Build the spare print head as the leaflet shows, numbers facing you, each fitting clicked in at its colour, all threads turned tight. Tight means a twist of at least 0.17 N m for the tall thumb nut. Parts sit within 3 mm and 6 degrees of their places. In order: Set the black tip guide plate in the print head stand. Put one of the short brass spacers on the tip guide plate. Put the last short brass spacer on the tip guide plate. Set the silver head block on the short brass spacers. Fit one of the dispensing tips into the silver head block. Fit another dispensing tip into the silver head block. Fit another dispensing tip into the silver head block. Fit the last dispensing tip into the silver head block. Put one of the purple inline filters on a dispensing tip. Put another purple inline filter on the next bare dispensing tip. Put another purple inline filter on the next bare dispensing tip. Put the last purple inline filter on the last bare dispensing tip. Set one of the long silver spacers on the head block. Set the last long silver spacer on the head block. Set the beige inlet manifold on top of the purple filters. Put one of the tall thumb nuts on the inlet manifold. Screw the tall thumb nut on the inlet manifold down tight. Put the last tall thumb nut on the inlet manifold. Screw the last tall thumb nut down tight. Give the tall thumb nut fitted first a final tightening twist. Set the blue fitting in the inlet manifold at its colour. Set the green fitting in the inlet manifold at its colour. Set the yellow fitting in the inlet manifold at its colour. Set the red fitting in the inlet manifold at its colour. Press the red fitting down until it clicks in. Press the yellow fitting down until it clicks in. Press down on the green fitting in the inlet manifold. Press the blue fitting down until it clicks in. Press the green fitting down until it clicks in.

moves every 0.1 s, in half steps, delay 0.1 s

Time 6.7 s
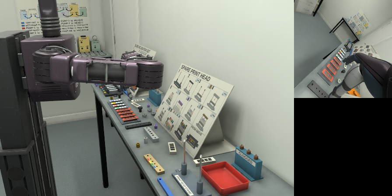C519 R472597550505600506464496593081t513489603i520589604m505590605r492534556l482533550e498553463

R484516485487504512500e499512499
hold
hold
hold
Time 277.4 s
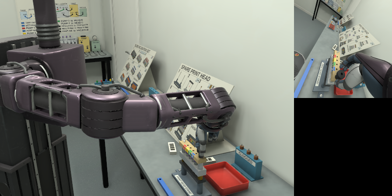C519 R535598428493600503505497600032t513517604i520562606m505562605r492534555l482533550e478549378

hold
hold
hold
hold
R501500501
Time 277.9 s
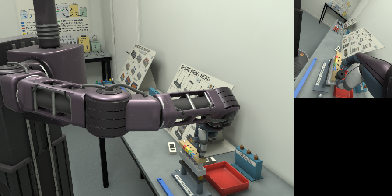C519 R535598428493600503500497600032t513517604i520562606m505562605r492534555l482533550e479549380

hold
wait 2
Rt500505500i500494500m500496500
hold
Ri500494500m500496500
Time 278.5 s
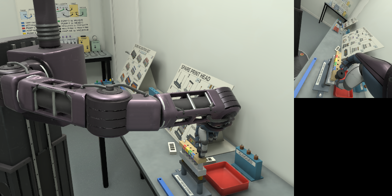C519 R535598428493600503500497600030t513518604i520561606m505561605r492534555l482533550e479549380

Rt500504500i500494500m500496500
Rt500504500i500494500m500496500
Ri500498499m500496500
Rt500499500i499499499m500496500
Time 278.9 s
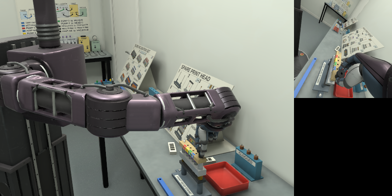C519 R535598428493600503500497600020t513523605i521554606m505556605r492534555l482533550e479549380

Rm500496500
Rt500506498i499495499m500499499
Rt501514497i499492498m500496498r500500498l500500498
Rt501514496i499491498m500495497l501500498
Rt501513497r500500497
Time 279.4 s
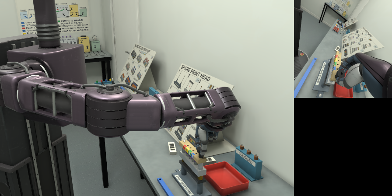C519 R535598428493600503500498600017t512524604i520554605m505553605r492534554l482533549e479549380

Rl501500498
Ri498491497r500500498
Rt502513496r500500498l500500498
Rt502514496r500500498l500500498
Rr500500498
Ri499491497m499495498r500500498l500500498
R499500501500520500500i499490497r500500498
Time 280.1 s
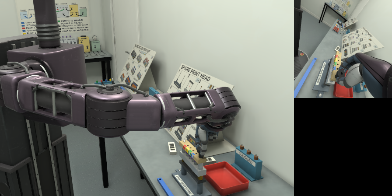C519 R535598428493600502501498600016t512524604i520553606m506553604r492534550l482533545e479549380

R499500501499564499500t502515495m500494498l500501499
R499500501499596499500i498490497r499501499l500501499
R497500503500606500500t503516495e453428448
R498500504501598499500t504517495i497489497r500501499l500501499e475394485
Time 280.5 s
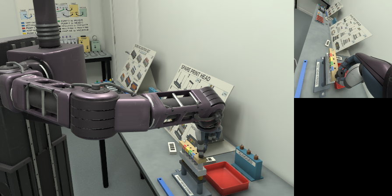C519 R535598427495600504542499591015t511525604i521553605m506553604r492534548l482534544e474546373

R498498504501582499500m499494498r500501499
R498498504501564499500e500392535
R500500503503552500500
R498500504501548501500e510420556
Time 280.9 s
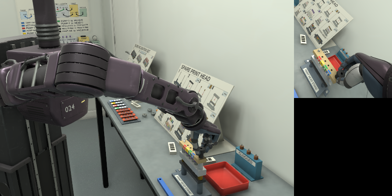C519 R535598427499600506581497558015t511524604i520553606m505552605r492535547l482535543e471526373

R497500503500548503500t505513496i498491497m500497499r500501499e504464529
R498500504500536500500
R500498503501520499500t505514495m500495498r500501500
Rt505517495i498489496
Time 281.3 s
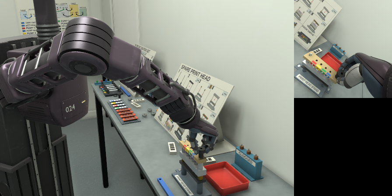C519 R535598427500600507594498535016t511524604i520553606m505553605r492536547l482535543e472517379

hold
Rt504512497i499491497m500497499
hold
Rt504511497i499492497
Rt502505499i499496499m500499500
Rt500499500i499500500m500501500e502508496
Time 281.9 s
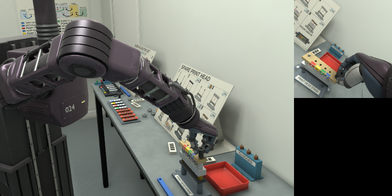C519 R535598427500600508594497533016t512524604i520553606m505553605r492536547l482535543e472518378

Rt500498500i499503500m500503500
Rt500496500i500505500m500505500
Rt501493500i500509500m500508500r500500501l500499501
Ri500506500r500498505l500498505
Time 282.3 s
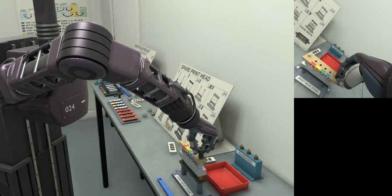C519 R535598428500600508594497533024t511521604i520557606m505556605r492536547l482535543e472519378

Rt501497500r500499503l500499504
Rt501500500m501501500r500498505
Rr500499504l500500501
Rr500499504l500500501e499510493
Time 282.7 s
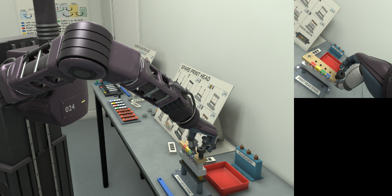C519 R535598428500600508594497533033t512517604i520562606m505562605r492534552l482534547e472519378

Rr500500502l500500501
Rr500500501l500500501e498516489
R498500504499484501500l501499502e498514489
R500502503499462501500l501499502e498520486
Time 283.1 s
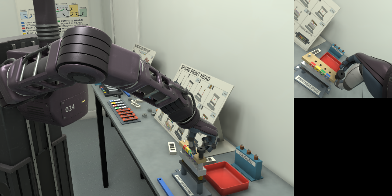C519 R535598428500600508594498534032t513517604i520562606m506562605r492534555l481533548e471520376

R501500501500446500500
R501500501501442499500
R500500503499432499500
R500500503499420499500
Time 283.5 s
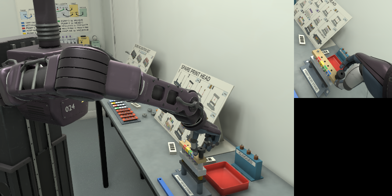C519 R535598428497600507577498563032t513517604i520562606m506562605r492534555l482532550e471528372

R500498503500408500500
R498498504500394500500
R497498506501390499500e555548566
R497500506503422500500
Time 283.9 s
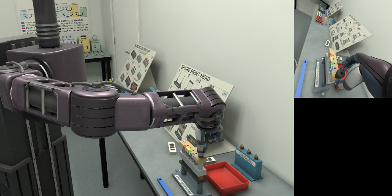C519 R535598427494600504525498597032t513517604i520562606m506562605r492534555l482532550e474545373

hold
R499498501499492499500
hold
hold
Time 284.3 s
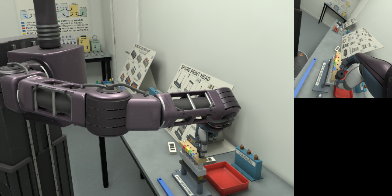C519 R535598428493600503501497600032t513517604i520562606m506562605r492534555l482532550e479549380

Rt500505500i500494500m500496500
hold
Rt500505500i500493499m500496500
Rt500504500i500493499m500496500
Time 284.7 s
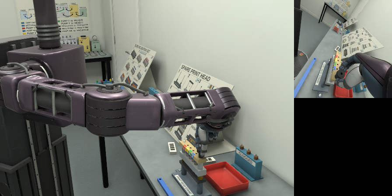C519 R535598428493600503501497600024t513521604i520557606m506558605r492534555l482532550e479548380

R499500501t500504500i500494500m500496500
Rt500499500i500501500m500496500
Ri500501500m500495500
Rt500502499i500497499m499500500
Rt500509498i499494499m500498499
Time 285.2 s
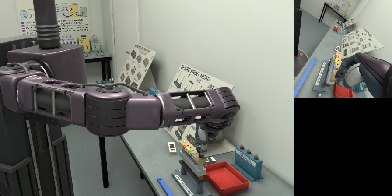C519 R535598428493600503501497600019t513522604i520553605m505554605r492534555l482532550e479548380

Rt501514497i499491498m500495498r500500498l500500498
Rt501517495i498491497m500493497
Ri499491497r500500497l501500498
Ri498491497m499493497l501501498
Rr500500498
Ri498490497r500500498l500500498
hold
Rt501516495r500500498l500500498
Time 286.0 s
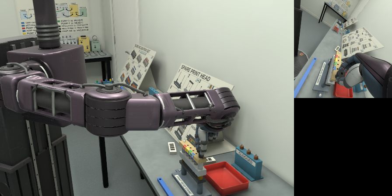C519 R535598427493600503501497600016t513524604i520553605m505553605r492534551l483533546e479548380

hold
R500498503499520501500m500492497r500500498
R500500503499558501500t501517495r500501498l500501499
R499500501499590499500e452460438
R499500501499602499500l500501499
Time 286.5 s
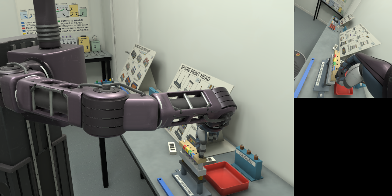C519 R535598428493600503516498599016t513524604i520552605m505553605r492534549l482533544e477547376

R499500501501594499500
R500500503501578499500i498490497r499501499l500501499e486406502
R500500503501566499500
R500500503500558500500e510384558
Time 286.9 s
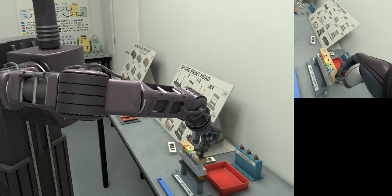C519 R535598428497600506570498571016t512524604i520552605m505553605r492535548l482535543e471534370

R500500503501540501500
hold
Rt503518494r500501500
hold
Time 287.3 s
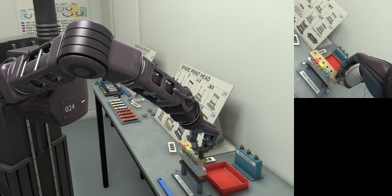C519 R535598428499600507587498549016t511524604i520551605m505553605r491535547l482535543e472518378

hold
Rt502510497i499495498m500496498
Rt500501500i500499500m500499500
Rt500498500i500502500m500502500r500499500
Rt500496500i500504500m500504500
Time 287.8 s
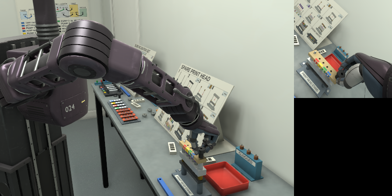C519 R535598428498600507587498549018t511523605i520552606m505554605r491536547l482535543e472518378

Rt500493500i500510500m500508500r500499501l500500501
Rt501494500i500510500r500498503l500499503
Rt501497500i500506500m500504500r500499505
Rt501500500i500501500l501498504
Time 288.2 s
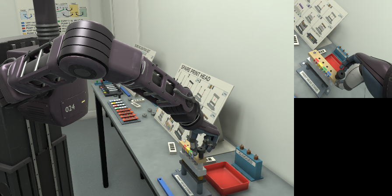C519 R535598428498600507587498549033t511516605i520562606m505561605r492534549l482534544e472518378

Rt501501500r500500502l500500503e497504494
Rr500500502
R499498501l500500501e496512487
Rr500500502l500500501e496514487
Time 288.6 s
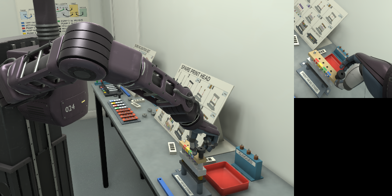C519 R535598428498600507587498549032t512517605i520562606m505562605r492534553l482534548e472519378

R499498501500490500500r500500502
R500500503500470500500l500500501
R500500503500452500500
R500500503500444500500
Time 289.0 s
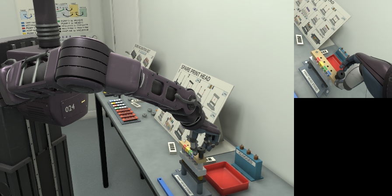C519 R535598428497600507580498559032t512517605i520562606m505562605r492534555l482534549e471524374

R500500503500428500500
R500500503499410499500
R498500504501398499500e539570537
R498500504501398499500
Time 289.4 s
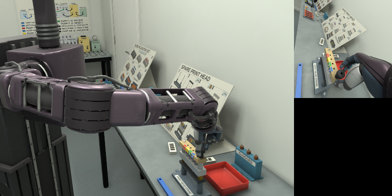C519 R535598427494600505542498591032t512517605i520562606m505562605r492534555l482534549e472542371

R498498504501424499500
hold
hold
hold
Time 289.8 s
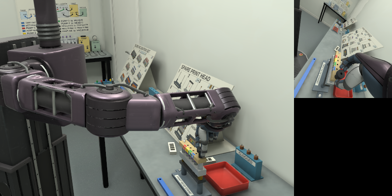C519 R535598428493600503501497600032t512517605i520562606m505562605r492534555l482534549e479549380

hold
hold
Rt500504500i500495500m500497500l501499501
Rt500505500i500493500m500495500
Rt500505500i500493499
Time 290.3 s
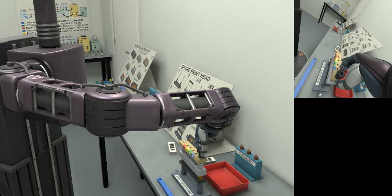C519 R535598427493600503501497600031t513518605i520561606m505561605r492534555l482533549e479548380

Rt500505500i500493499m500495500
Rt500504500i500494500m500495500
Rt500499500i500501500m500495500
Ri500501500m500495500
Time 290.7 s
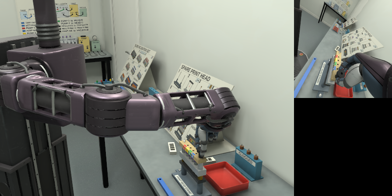C519 R535598427493600503501497600019t513522605i520554606m505555605r492534555l482533550e479548380

Rt500507498i499495498m500499499
Rt501513497i499492498m500496498r500500498l500500498
Rt501513497
Rt501514496i499492498m500494497r500500497l501500498
Rl501500498
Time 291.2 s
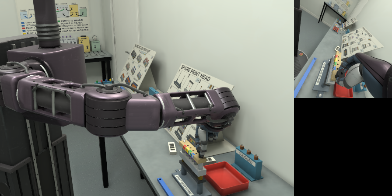C519 R535598427493600503501497600017t513524604i520553605m505553605r492534554l482533548e479548380

Rt501513497m500494498r500500498
R500498503500498500500r500500498l500500498
hold
Rr500500498l500500498
R497500503500502500500
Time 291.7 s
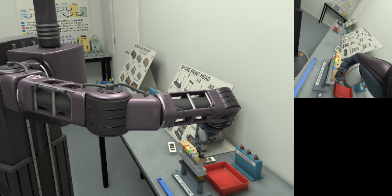C519 R535598427493600503500497600017t512524605i521553606m505553605r492533551l482533546e479549380

R497500503500532500500t502513496r500500498l500501498
R499500501497570500500
R499500501497596500500e456452443
R499500501499602499500t502514496r500501499l500501499e458420457
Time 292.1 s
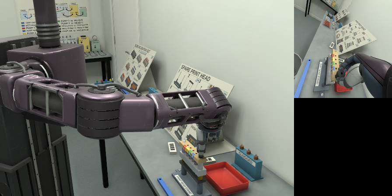C519 R535598427494600503529499596017t512524605i521552605m506553605r492533549l482534544e476547375

R500500503501590499500t502516495i498491497m499493497
R498500504501574499500t503518495e490402512
R501500504503562500500t503518494i498490497m499492497r500501499e504388545
R500498503503552500500
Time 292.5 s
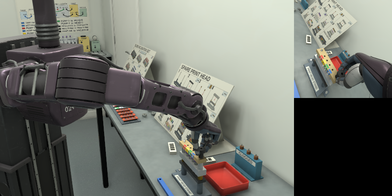C519 R535598428498600506576498565016t512524604i520552605m505553605r492534548l482535543e471531371

R500498503501532501500t503519494
R500500503500514500500
Rr499501500
hold
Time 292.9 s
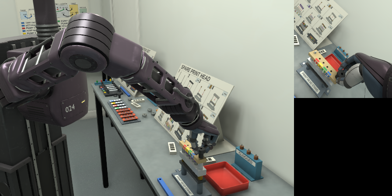C519 R535598428499600507587497549016t512524604i520551605m505553605r492535547l482535543e472515381

hold
Rt503517495i498492497m500493497
Rt501508498i499496499m500497499e498510489
Rt500499500i500501500m500501500
Rt500498500i500503500m500503500
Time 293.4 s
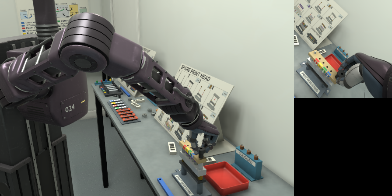C519 R535598428499600507587497549017t511523605i520552606m505553605r491536547l482535543e472515381

Rt500496500i500505500m500505500
Rt501493500i500510500m500508500r500499502l500499502
Ri500508500m500506500r500499503l500499504
R499498501t501498500i500504500
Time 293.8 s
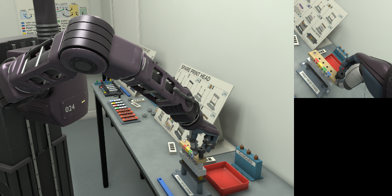C519 R535598428499600507587497549030t512518605i520559606m505560605r491535548l482534544e472516380

Rr500499506
Rl500500501e499512490
Rm501500500l500500501
Rl500500501
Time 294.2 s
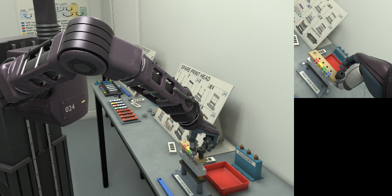C519 R535598428499600507587498549032t512517605i520561606m505562605r491534554l481534547e472517379

Rl501500501e498514489
R500500503500486500500l501500501
R500500503500464500500l500500501
R500500503500448500500l500500501
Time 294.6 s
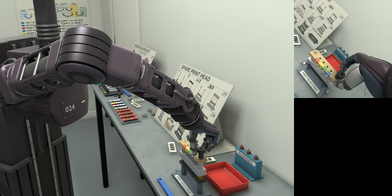C519 R535598428498600507584498554032t512517605i520561606m506562605r491534555l482534548e471520376

R499500501500440500500l500500501
R500500503499426501500
R500500503500410500500e529578520
R500500506501398499500
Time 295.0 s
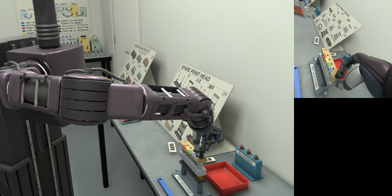C519 R535598427495600505554499584032t512517605i520561606m506562605r491534555l482534549e471538370

R498498504501400499500
R498498504501432499500
R497498503500468500500
hold
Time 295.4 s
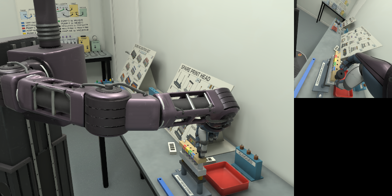C519 R535598428493600504502496600032t512517605i520561606m506562605r491534555l482534549e479548379

hold
hold
hold
R500500503499500499500t500506500i500494500m500495500l501499501
hold
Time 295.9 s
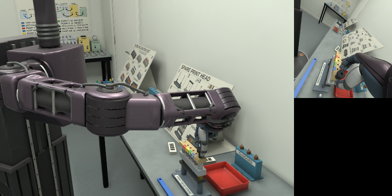C519 R535598428493600503501497600032t512517605i520561606m506562605r491534555l482533549e479548380

Ri500494500m500495500
Rt500505500i500494500m500495500
Rt500505500i500494500m500495500
Rt500499500i500497500m500495500
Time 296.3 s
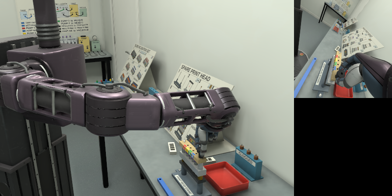C519 R535598428493600503501497600019t512523605i520554606m506555605r491534555l482533550e479548380

Rt501504499i499496499m500499499
Rt501512497i499493498m499496498r500500499l500500499
Rt502519494i498491497m499494497r500500497l500500498
Rt502520493i498490496m499492497
Ri498489496m500492497l501500498
Ri498488496r500500498l501501498
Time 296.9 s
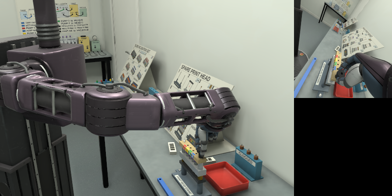C519 R535598427493600503501497600016t512525604i520553606m505553605r491534553l482533548e479548380

Rt503518494r500500498
Rr500500498l500500498
hold
Rr500500498l500500498
R500498503500506500500
R500500503500538500500
R499500501499576501500r500501498l500501499
